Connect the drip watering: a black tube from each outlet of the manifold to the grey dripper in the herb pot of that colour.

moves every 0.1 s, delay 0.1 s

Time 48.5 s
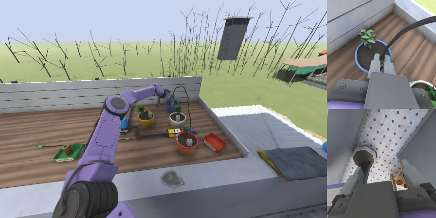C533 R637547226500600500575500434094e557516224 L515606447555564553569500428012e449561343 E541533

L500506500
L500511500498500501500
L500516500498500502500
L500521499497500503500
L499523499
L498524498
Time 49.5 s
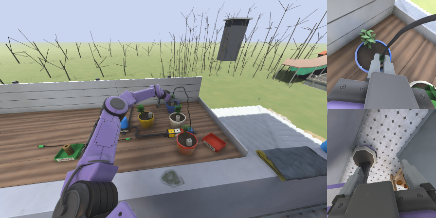C533 R637547227500600501575500434094e557516226 L515606449556562555569502428012e449562345 E541533

hold
L500527500494501504500
hold
L500526500
L500520500
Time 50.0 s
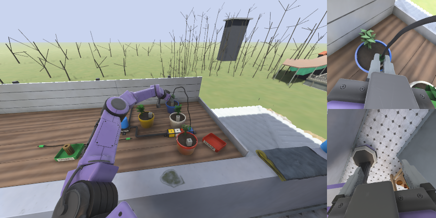C533 R637547227500600501575500434094e557516226 L515606449556562555569501428012e449563345 E541533

L500514500495500503500
L500507501496500502500
L500499501498500500500
L500498500
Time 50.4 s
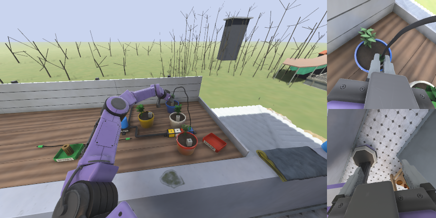C533 R637547226500600500575500434094e557516224 L515607448555564553569500428012e449562343 E541533

L500497500500501500500
hold
hold
hold
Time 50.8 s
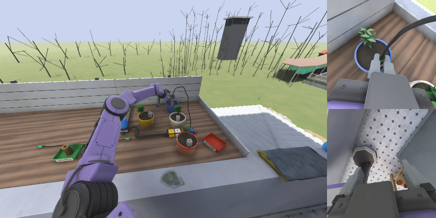C533 R637547226500600500575500434094e557516223 L515607447555565552569500427012e449561342 E541533

L500499499
L499500498501500500512
L492498492
L484495484500500500515
L474491474497501503500
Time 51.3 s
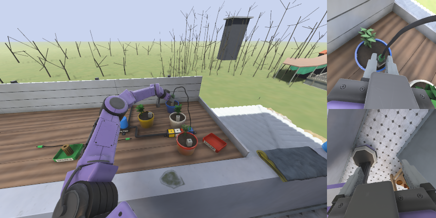C533 R637547226500600500575500434094e557516224 L513606446555564553569501427033e446560342 E541533

L469487468493503507500
L469483466489506512500
L473482467486507516500
L476481469485508518500
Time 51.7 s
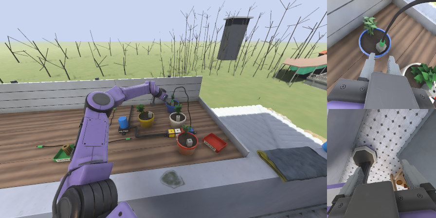C533 R637547226500600500575500434094e557516224 L505602436551573545565500424033e437553338 E541533

L477481471484509520500e517477493
L477481472484509520500e522478494
L476480472485509521500
L476479471486509521500
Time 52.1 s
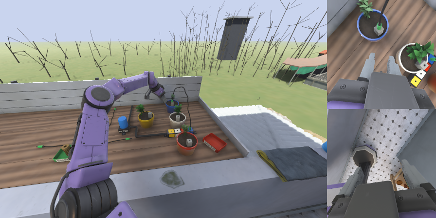C533 R637547226500600500575500434094e557516224 L498597428540587529559500419033e440548336 E541533

L476478471486509522500
L476478471486509522500
L476478472487509522500
L476478472487509522500
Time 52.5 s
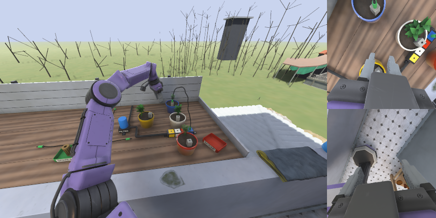C533 R637547226500600500575500434094e557516224 L489590418518598511550501413033e449541334 E541533

L476478472488509522500
L476477472489509523500
L476476472489509523500
L475475473490509524500
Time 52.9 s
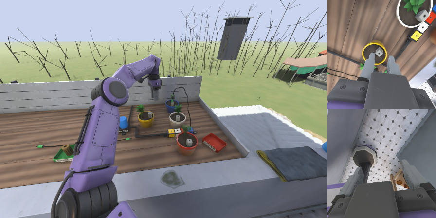C533 R637547226500600500575500434094e557516224 L482584411498600500542501409033e455539332 E541533

L475475473490509524500
L475475474491509524500
L476475474491509524500
L476475475492509524500
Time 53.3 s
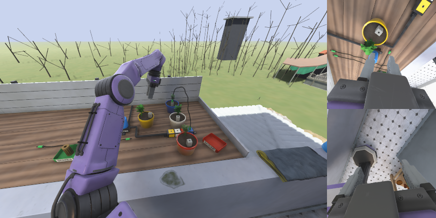C533 R637547226500600500575500434094e557516224 L474576402472596491533501406033e461535329 E541533

L477475476493508523500
L480479479494507520500
L485483484496505516500
L491489490497504510500
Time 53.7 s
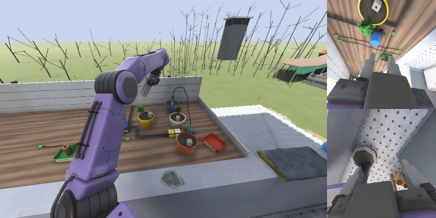C533 R637547226500600500575500434094e557516224 L467568395448585488524500403033e467529323 E541533

L495494495
hold
hold
hold
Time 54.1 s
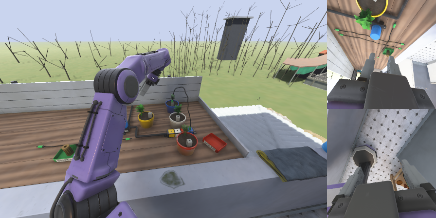C533 R637547226500600500575500434094e557516224 L465567393444582488522500402033e468528321 E541533

hold
hold
hold
L501501500
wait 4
B499500497
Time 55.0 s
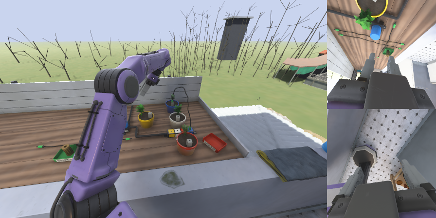C533 R637547226500600500575500434094e557516224 L466567393444582488522500402033e468528322 E541533

B495500489
B488500477
L501499498 B481501463
R499499495 B475501450
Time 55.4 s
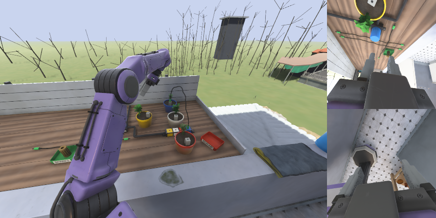C533 R637547226500600500575500434094e556516223 L466567393444582487522500402033e467528320 E541533

L501498496 B470502439
R500500496 L502498498 B465502431
B461503423
B459503419
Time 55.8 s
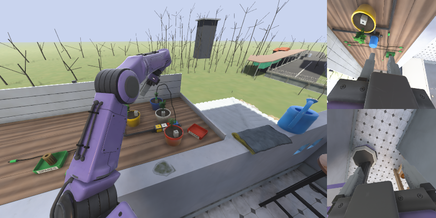C533 R637547226500600500575500434094e557516227 L466567393444582487522500402033e466528322 E541533

R498499498 B457504415
B457504414
L500500500 B456504415
B458504419
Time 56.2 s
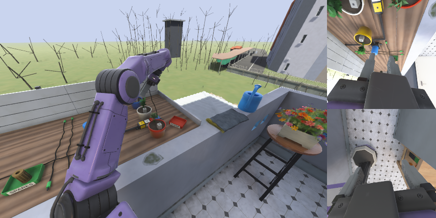C533 R637547226500600500575500434094e558516227 L466567393444582487522500402033e466528323 E541533

L499501501 B460503425
B465503431
R500500502 B469502440
B474502449
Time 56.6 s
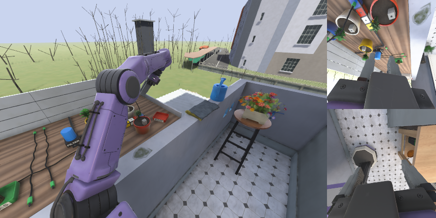C533 R637547226500600500575500434094e557516224 L467567394444582488522500402033e469528322 E541533

L499501501 B479501462
R500500503 B486501473
B492501486
R500500504 L498501502 B494501496
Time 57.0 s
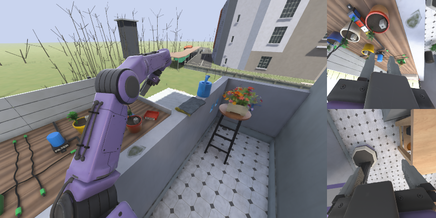C533 R637547226500600500575500434094e557516224 L466567393444582488522500402033e468528322 E541533

B487501503
B475501508
B461500514
B449500522
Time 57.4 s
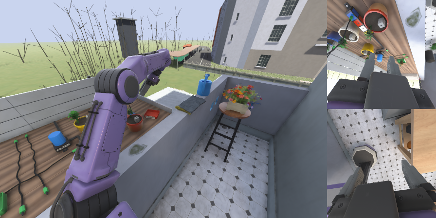C533 R637548226499600499576500434094e557516223 L465567393444582487522499402033e468528321 E541533

R494497495 L494497495 B439499525
R496498499 B433499525
B431498527
B431498526
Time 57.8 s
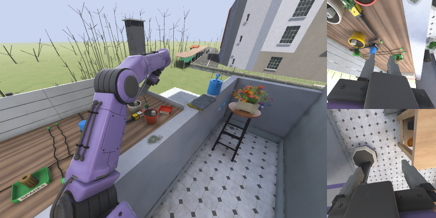C533 R637547227500600500575500434094e559516226 L466567393444582487522500402033e471528324 E541533

B434498525
B439499521
B448499519
R502501500 B458499515
